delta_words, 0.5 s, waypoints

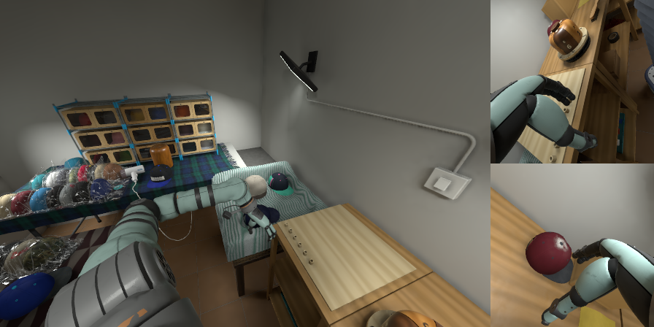R 544 453 -74, 0 100 0, 99 0 12, 81, tips 13 -10 103, 18 89 104, 3 90 105. L 44 529 399, -1 100 0, -91 -1 42, 61, tips 13 -2 104, 17 -76 105, 3 -76 106. Base. Head 46 28. Camera 1512, -1 49 87, 100 2 0

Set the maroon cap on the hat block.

R down 39 near 1 tipaway 0t500500500i500500500m500500500 L down 39 tipaway 0 close 1t500500500i500499500m500500500 B500500500 E500500
